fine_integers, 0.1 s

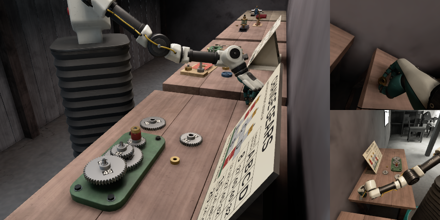R 620 -429 875, 0 0 -100, 63 -77 1, 13, tips 15 26 124, 16 64 125, 6 44 69, -10 40 61, -21 39 56. Base. Camera 36 -1354 1354, 19 88 -44, 97 -22 -3
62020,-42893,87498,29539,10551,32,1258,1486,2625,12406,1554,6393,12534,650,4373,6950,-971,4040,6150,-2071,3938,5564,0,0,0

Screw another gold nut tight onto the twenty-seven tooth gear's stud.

61646,-42744,88896,29480,10751,21,0,1591,3786,12137,1708,5305,12193,649,4372,6653,-977,4046,5973,-2073,3937,5368,13,7,4
